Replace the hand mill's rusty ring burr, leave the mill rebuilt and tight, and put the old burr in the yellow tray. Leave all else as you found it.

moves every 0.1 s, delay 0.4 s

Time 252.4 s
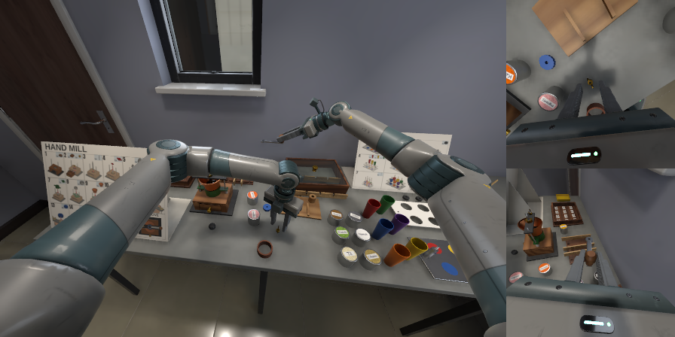C538 R529592427428557539547500588027e609563321 L525649348500600500580500440041e441566344

L499521499500501500500
L499526499
L500522500
L500513499
hold
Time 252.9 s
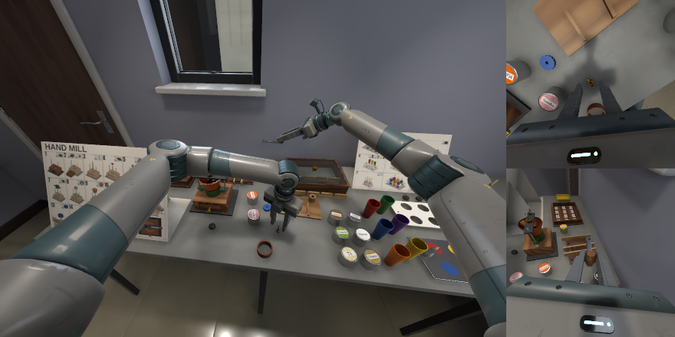C538 R529592427428557539547500588027e609563321 L525649349500600500580500440041e441566344

L499501499
L499500499
L499500499500500500460
hold
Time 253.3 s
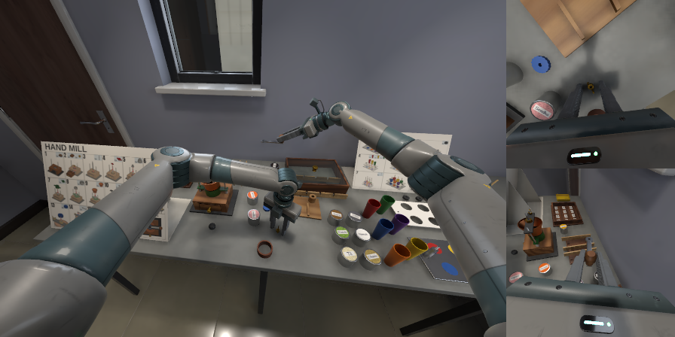C538 R529592427428557539547500588027e609563321 L525657349500600499579500439041e442571344

L499499499
hold
hold
hold
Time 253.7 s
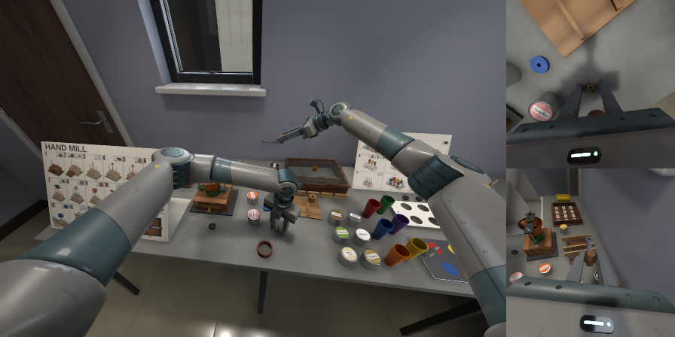C538 R529592427428557539547500588027e609563321 L525658349500600500579500439039e442572344

L499488499
L499476499
L499459500
L499446500500497500500e497468503
L498437500500484500500e496463503
Re496500502 L497432500500469500500e496459502
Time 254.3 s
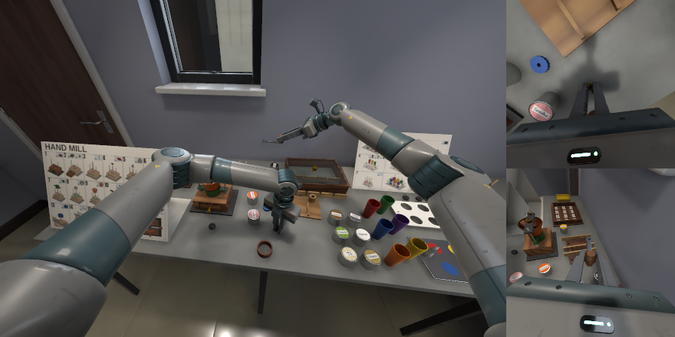C538 R529592427428557539547500588027e609563321 L525657349500600499579500439013e442571344

L494432501500458500500
L491431504500453500500
L486432508500451500500
L481434511499450500500
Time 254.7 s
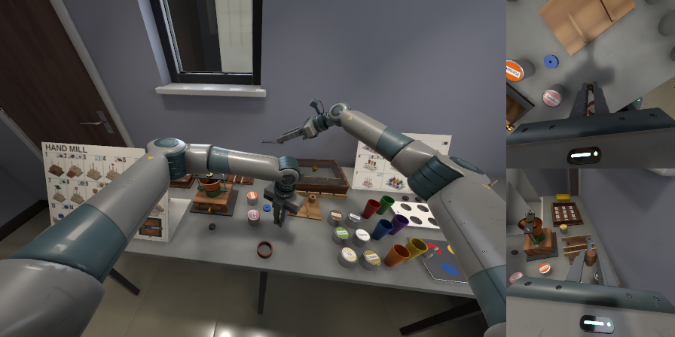C538 R529593427428557539547500588027e609564321 L525643349500600500582500443013e441563345

L473439516499450500500e479463496
L465445521500450500500e472465494
L457456526500450500500e466471493
L450467530500450500500
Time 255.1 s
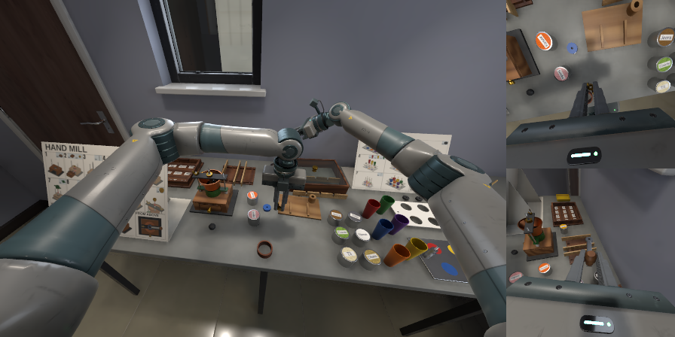C538 R529593427428557539547500588027e609563321 L523621350500600500599500489013e437549345

L445479534500450500500
L443488536500450500500
L441495537500450501500
L441499537500450501500
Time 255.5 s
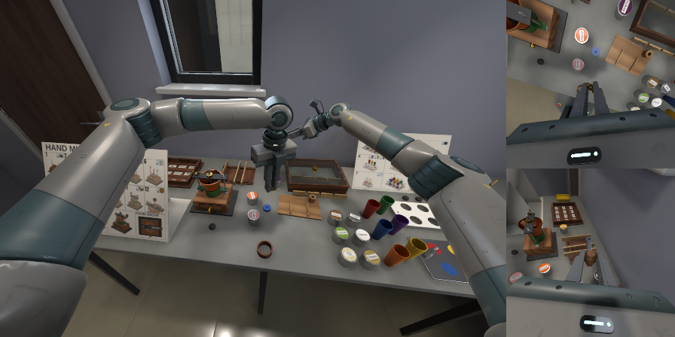C538 R529593427428557539547500588027e609563321 L513603357500600500590500543013e429538343

L441501537500450501500e466501490
L442504536501451500500e468502490
L445511534501452500500e472504491
L451517530501455500500
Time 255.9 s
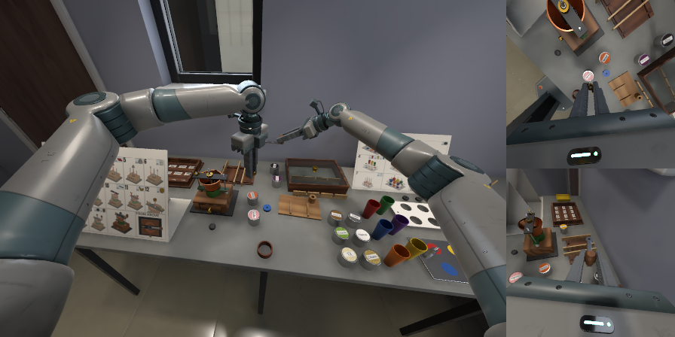C538 R529593427428557539547500588027e609563321 L495598368500600500553500585013e415535340

L466522521501467501500
L482523511
L493519503
L499513500
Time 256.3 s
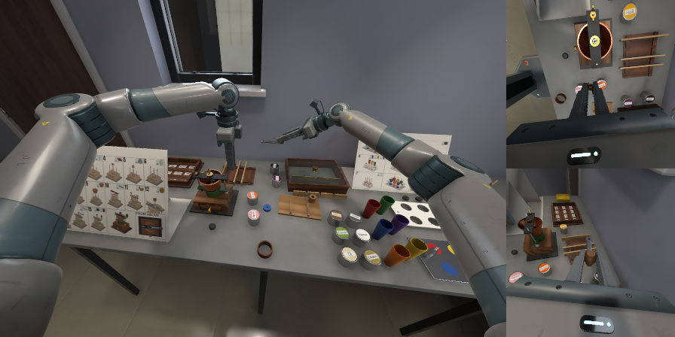C538 R529593427428557539547500588027e609563321 L477599380500600499500501600013e403535337

L500508499
L500505498
hold
hold
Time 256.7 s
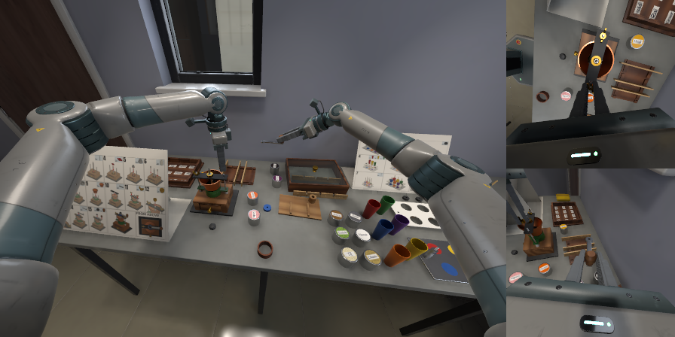C538 R529593427428557539547500588027e609563321 L468606386500600500472500596013e400539335

hold
hold
L500499499
L500500499
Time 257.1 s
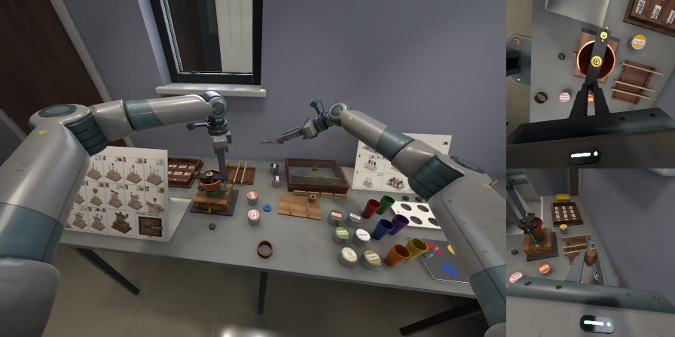C538 R529593427428557539547500588027e609563321 L468609386500600500471500596013e399540336

L501503499
L501507499
L501510499
L500511499
L500511499
L500510499500500499500
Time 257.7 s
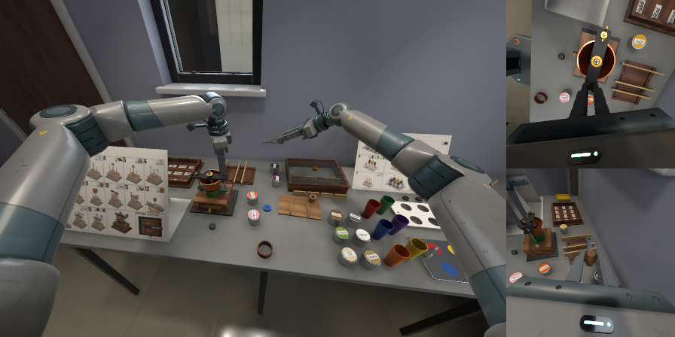C538 R529593427428557539547500588027e609563321 L468610386500600500471500596013e399540336

L500507499
hold
hold
hold
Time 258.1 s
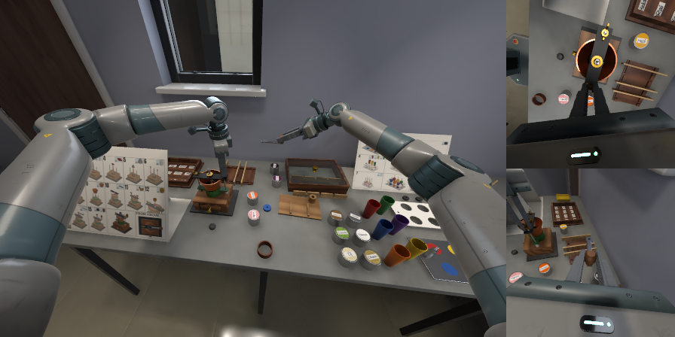C538 R529593427428557539547500588027e609563321 L468613386500600500471500596013e399542336

L500500499500524500500
L500500499500547500500e504502502
L500500499500566500500
L500500499500573500500
L500500499500576500500
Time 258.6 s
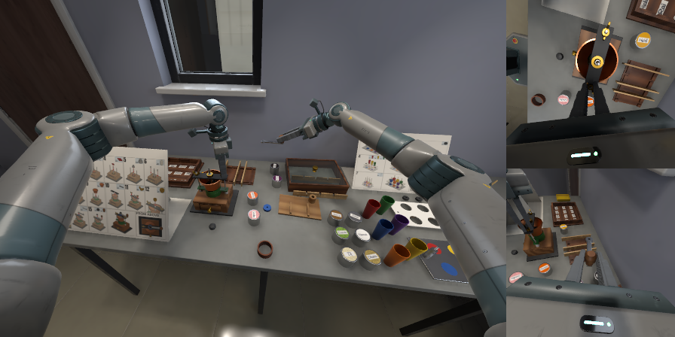C538 R529593427428557539547500588027e609563321 L468615386500600500471500596013e399544336

L500500499500577500500e503506502
L500500499500577500500
L500500499500577500500
L500500499500577500500e502504501
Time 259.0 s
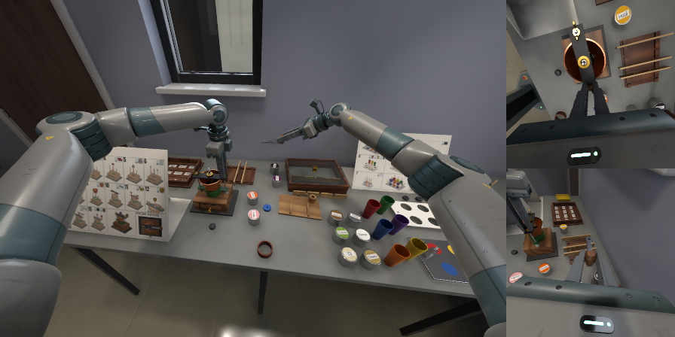C538 R529593427428557539547500588027e609563321 L468615386500600500530500595013e399544336

L500500499500577500500
L500500499500577500500
L500500499500577500500e504503502
L500500499500577500500
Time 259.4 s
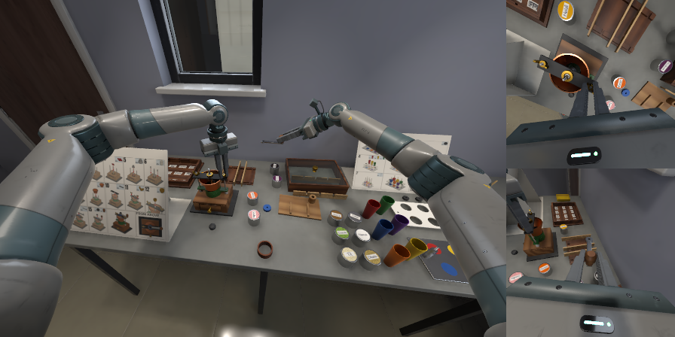C538 R529593427428557539547500588027e609563321 L468615386500600500592500539013e399546336

L500500499500576500500
L500500499500576500500
L500500499500576500500e504503502
L500500499500577500500
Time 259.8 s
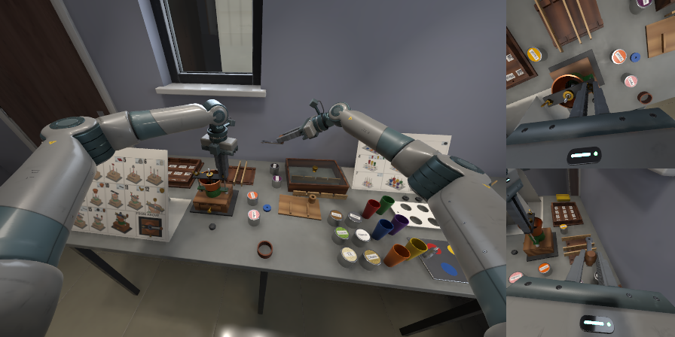C538 R529593427428557539547500588027e609563321 L468615386500600500590500456013e399547336

L500500499500577500500
L500500499500577500500e504502502
L500500499500577500500
L500500499500576500500
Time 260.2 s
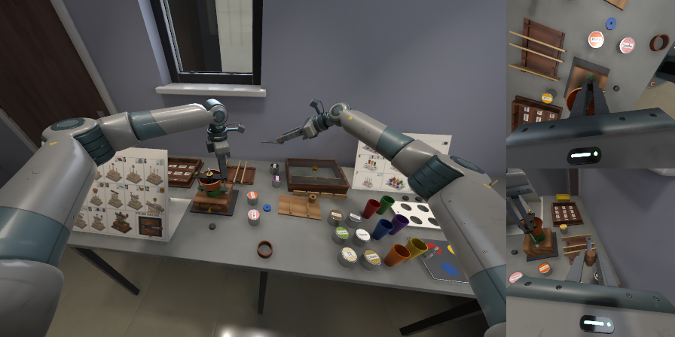C538 R529593427428557539547500588027e609563321 L468615386500600500526500403013e399548336

L500500499500576500500
L500500499500576500500e504503502
L500500499500577500500
L500500499500577500500
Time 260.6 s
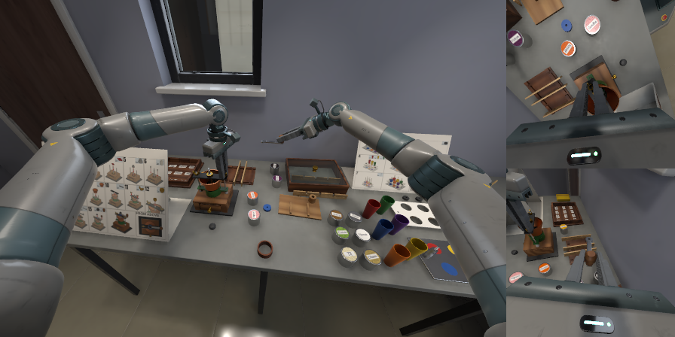C538 R529593427428557539547500588027e609563321 L468615386500600500444500417013e399548336

L500500499500577500500
L500500499500576500500e504502502
L500500499500560500500
L500500499500536500500
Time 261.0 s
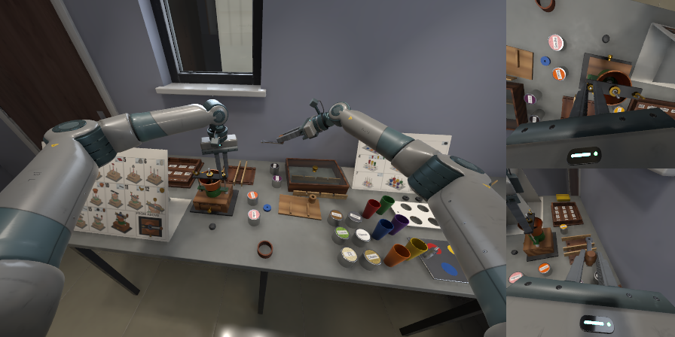C538 R529593427428557539547500588027e609563321 L468615386500600500401500488013e399549336

L500500499500516500500
hold
hold
hold
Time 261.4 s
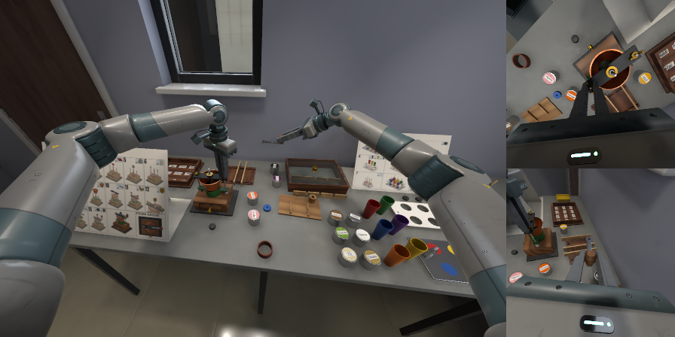C538 R529593427428557539547500588027e609563321 L468615386500600500424500565013e399550337

L500500499500500500525
hold
hold
hold
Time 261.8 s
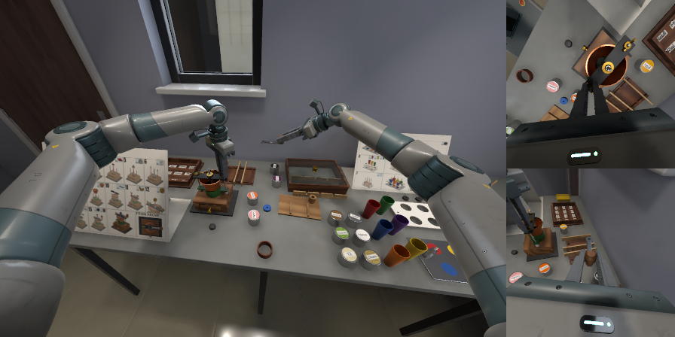C538 R529593427428557539547500588027e609563321 L468615386500600500434500575013e399550337

L500498499500493500500
L500499499500471500500
L500499499500449500500
L501499499501433500500e503499501
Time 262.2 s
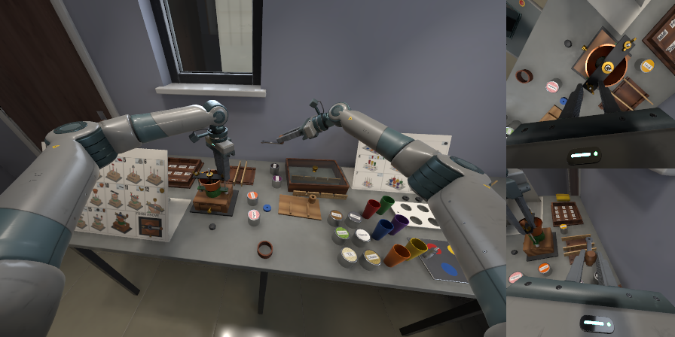C538 R529593427428557539547500588027e609563321 L468616386500600500434500575038e399550336

L500499499501427500500
L500499499501425500500
L500499498500424500500e503497501
L500499498500423500500
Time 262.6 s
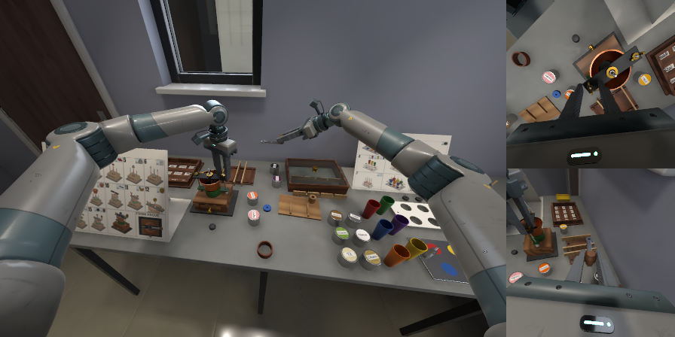C538 R529593427428557539547500588027e609563321 L468616386500600499412500548038e399550336

L500499499500423500500
L500499499500424500500
L500499499500424500500e503499501
L500499499500424500500
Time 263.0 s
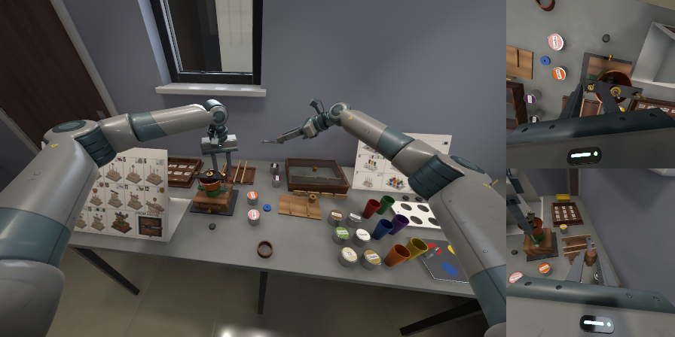C538 R529593427428557539547500588027e609563321 L468615386500600500406500467038e399549336

L500498499500423500500
L500499498500423500500e504499502
L500499498500423500500
L500499499500424500500
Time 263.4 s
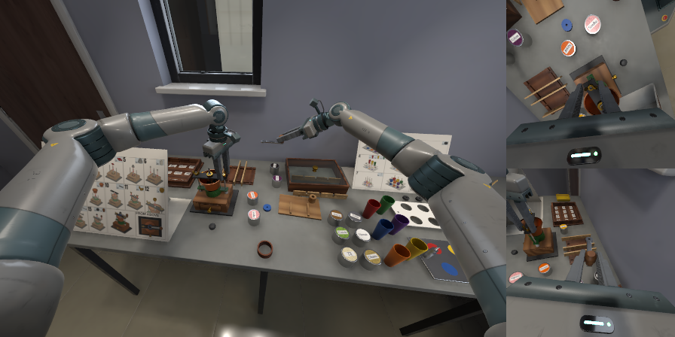C538 R529593427428557539547500588027e609563321 L468615386500600500463500407038e399548336

L500500499500424500500e503499501
L500499499500424500500
L500499499500423500500e505496502
L500498499500423500500
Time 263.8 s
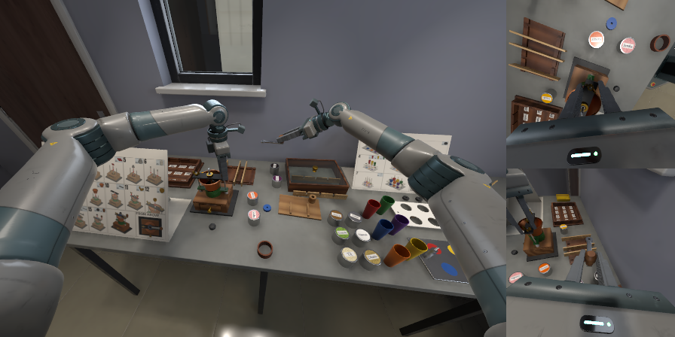C538 R529593427428557539547500588027e609563321 L468615386500600500546500411038e399548336

L500498499500423500500
L500499498500424500500e503498501
L500499498500424500500
L500499499500424500500
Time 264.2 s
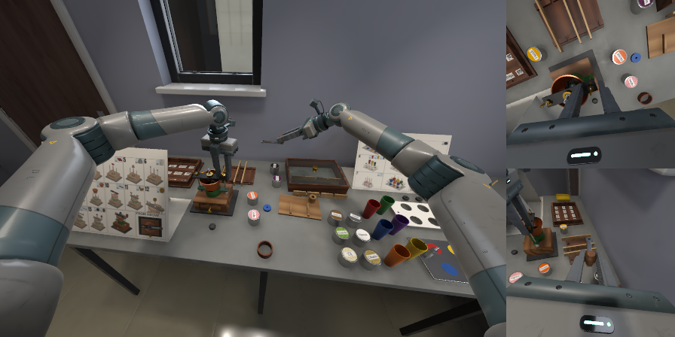C538 R529593427428557539547500588027e609563321 L468615386500600500597500477038e399547336

L500499499500424500500e503498501
L500499499501423500500
L500499499501423500500
L500499498501426500500e503496501
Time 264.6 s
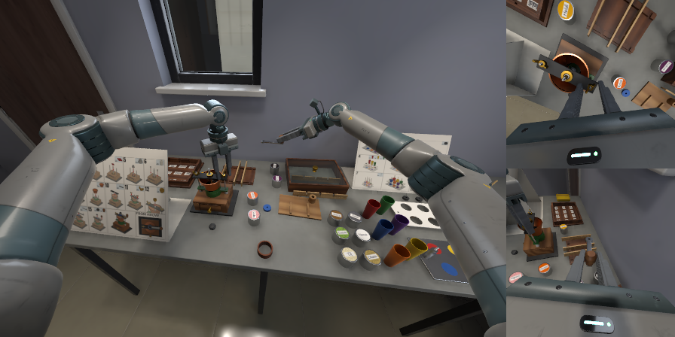C538 R529593427428557539547500588027e609563321 L468615386500600500581500558038e399546336

L500499499500445500500
L500499499500468500500
hold
hold
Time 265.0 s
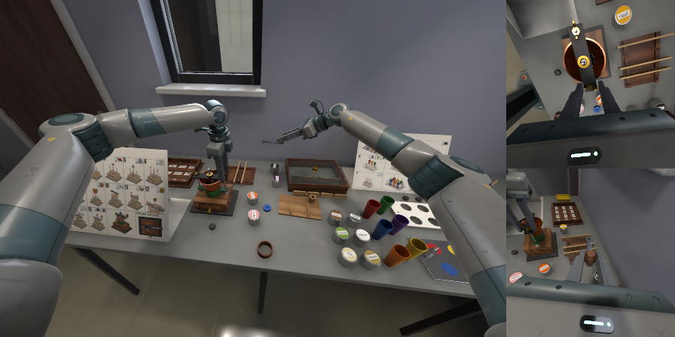C538 R529593427428557539547500588027e609563321 L468615386500600500509500600038e399545336

hold
hold
L500499498500500500462
hold
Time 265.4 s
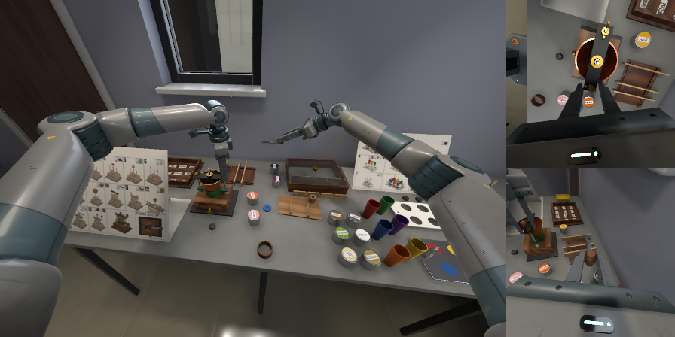C538 R529593427428557539547500588027e609563321 L468616386500600500472500596038e399544336

hold
hold
L499499499500511500500
L499499499500533500500
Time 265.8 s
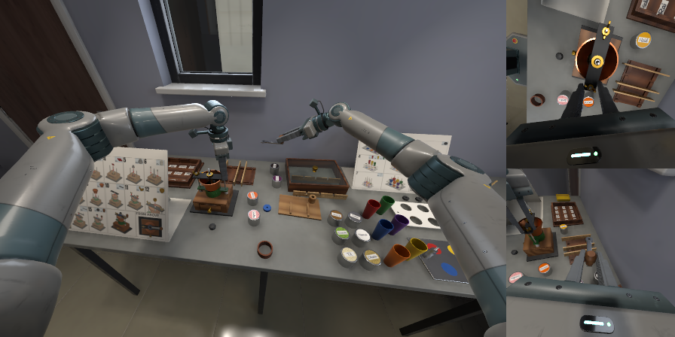C538 R529593427428557539547500588027e609563321 L469616386500600500471500596019e399544336

L499499499500555500500
L499499499500569500500e502504501
L499499499500574500500
L499499499500576500500
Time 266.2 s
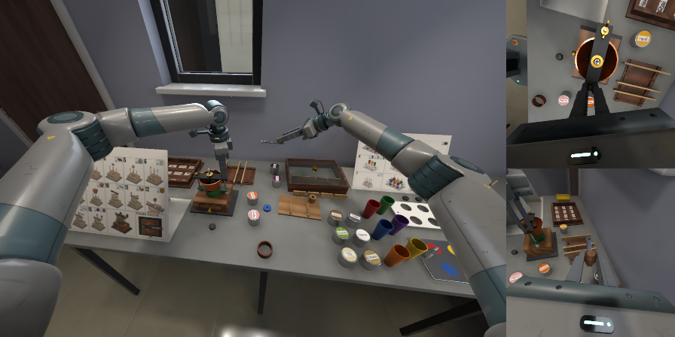C538 R529593427428557539547500588027e609563321 L469616386500600500477500597013e399544336

L500499500500576500500e504503502
L500499500500576500500
L500499500500576500500
L500499500500577500500
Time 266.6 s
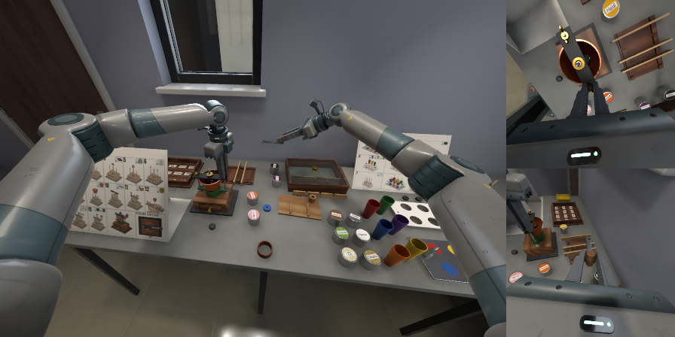C538 R529593427428557539547500588027e609563321 L468615386500600500549500587013e399545336

L500499500500577500500e502504501
L500499500500577500500
L500499500500576500500
L500499500500576500500e504503502
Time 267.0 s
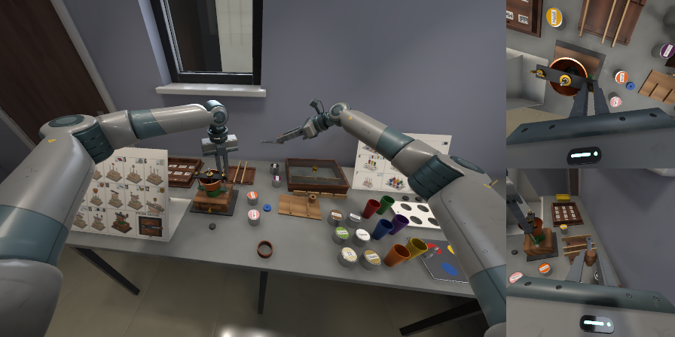C538 R529593427428557539547500588027e609563321 L468615386500600500598500521013e399546336

L501499500500576500500
L501499500500577500500
L501499500500577500500e504504502
L501499500500577500500
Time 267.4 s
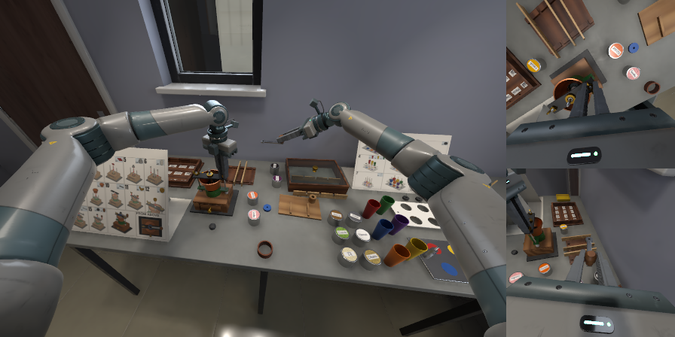C538 R529593427428557539547500588027e609563321 L468615386500600500580500440013e399547336

L501499499500577500500
L501499499500577500500e504503502
L501499499500576500500
L501499499500576500500
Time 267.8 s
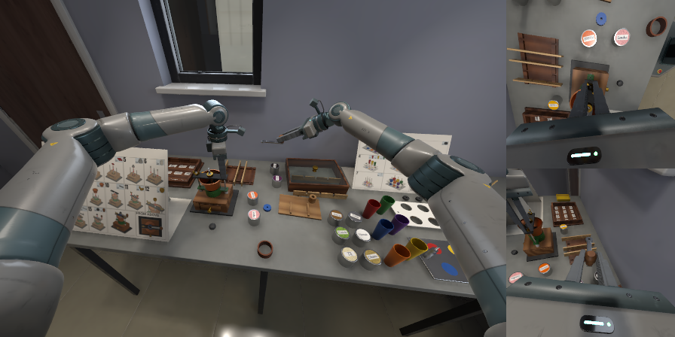C538 R529593427428557539547500588027e609563321 L468615386500600500507500400013e399548336

L501499499500576500500e504503502
L501499498500577500500
L501499498500577500500
L501499498500577500500e504503502
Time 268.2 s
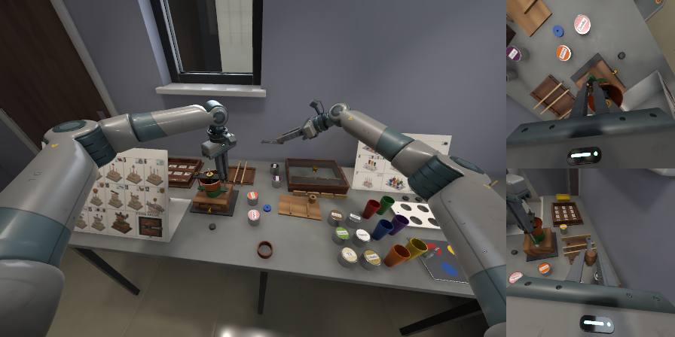C538 R529593427428557539547500588027e609563321 L468616386500600500429500429013e399549336

L500499498500577500500
L500499498500571500500
L500499498500550500500
L500499498500528500500
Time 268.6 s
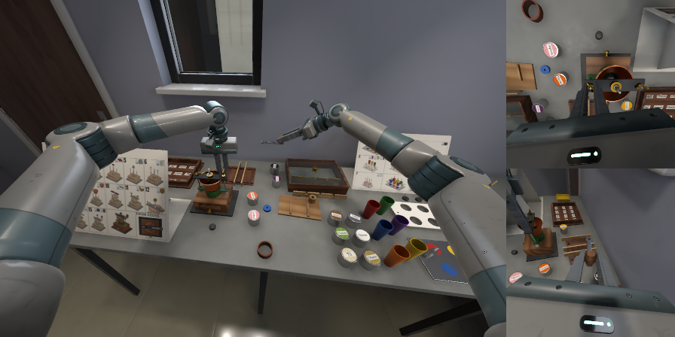C538 R529594427428557539547500588027e609564321 L468616386500600500400500507013e399550336

hold
hold
hold
hold
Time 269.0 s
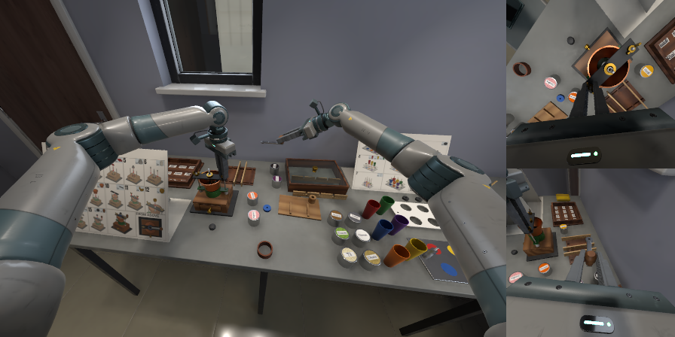C538 R529594427428557539547500588027e609564321 L468616386500600500429500571013e399551336

L500499499500500500525
hold
hold
hold
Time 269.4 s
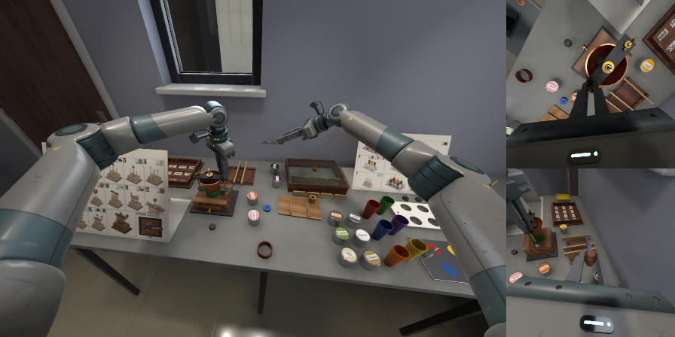C538 R529593427428557539547500588027e609564321 L468616386500600500434500575013e399551336

L500499499500499500500
L500499499500485500500e503497501
L500498498500462500500
L500498498500441500500
L500498498500430500500e503498501
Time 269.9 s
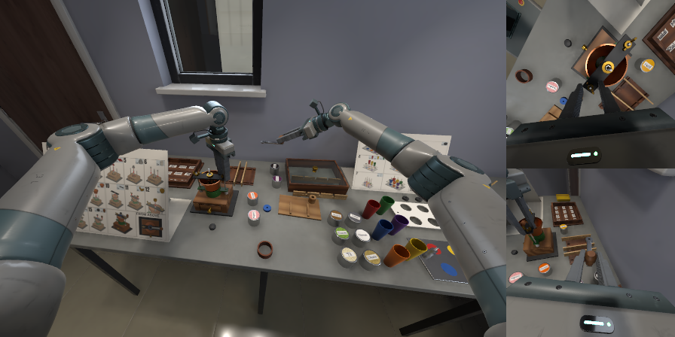C538 R529593427428557539547500588027e609564321 L468616386500600500434500575038e399551336

L499498498500426500500
L499498499500424500500
L499498499500423500500e503497501
L500498499500423500500
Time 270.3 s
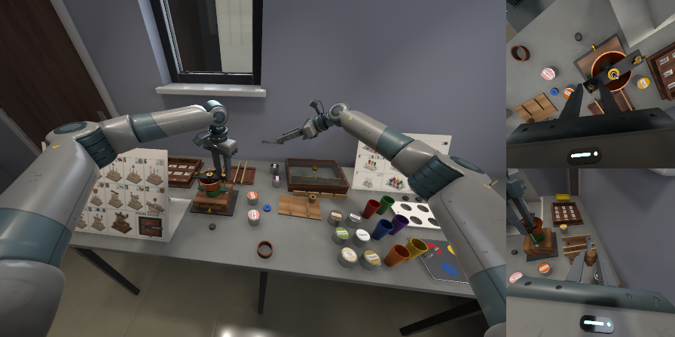C538 R529593427428557539547500588027e609563321 L468616386500600500409500541038e399550336

L500498499500424500500
L500499498500424500500
L500499498500424500500e504498502
L500499498500423500500
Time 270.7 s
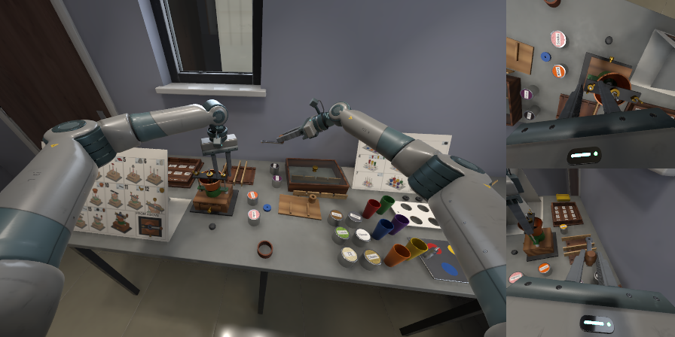C538 R529593427428557539547500588027e609563321 L468615386500600500409500459038e399549336

L500499499500423500500
L500500499500423500500
L500500499500424500500e503499501
L500499499500424500500
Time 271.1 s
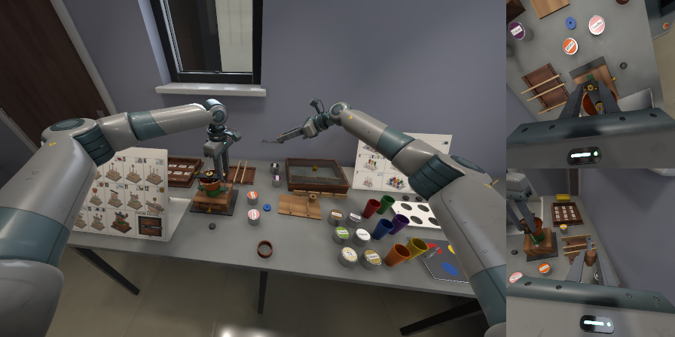C538 R529593427428557539547500588027e609563321 L468615386500600500471500404038e399548336

L500498499500424500500
L500498498500424500500e503497501
L500498499500423500500
L500499499500423500500
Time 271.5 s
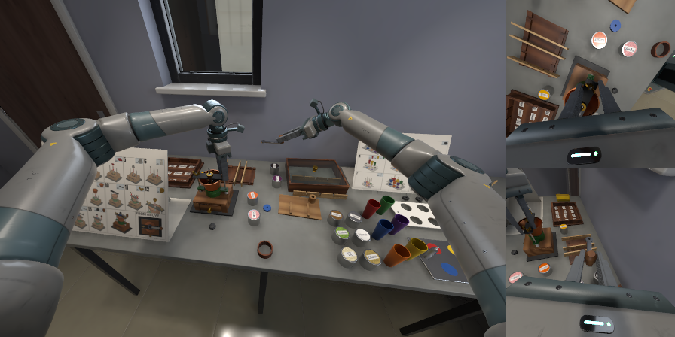C538 R529593427428557539547500588027e609563321 L468615386500600500554500416038e398548336

L500499499500423500500e503499501
L500499498500424500500
L500499498500424500500e503497501
L500499498500424500500
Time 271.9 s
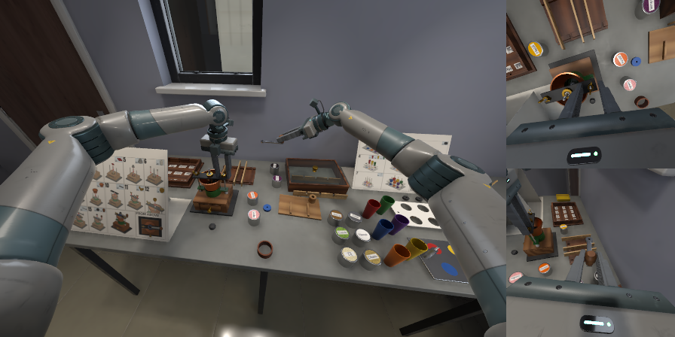C538 R529593427428557539547500588027e609563321 L468615386500600500599500485038e399547336

L500499499500423500500e502496500
L500499499500423500500
L500499499501423500500
L500499499501433500500
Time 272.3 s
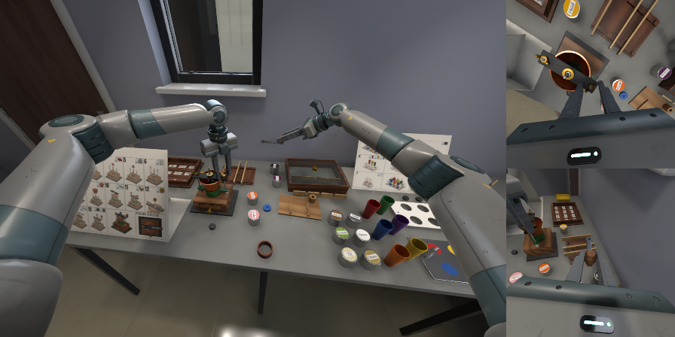C538 R529593427428557539547500588027e609563321 L468615386500600500576500565038e399546336

L500499499501455500500e503497501
hold
L500498499500491500500
hold
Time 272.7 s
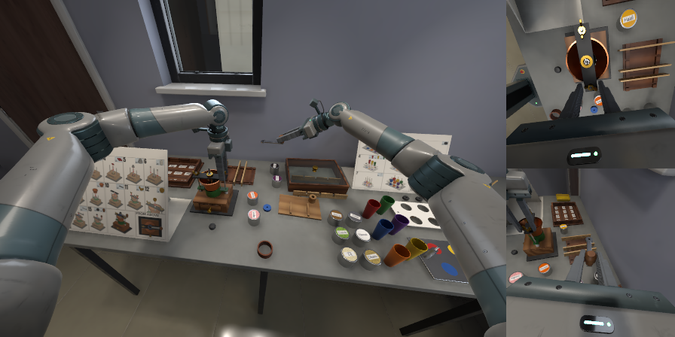C538 R529593427428557539547500588027e609563321 L468615386500600500501500600038e399544336

hold
hold
L500499498500500500462
hold
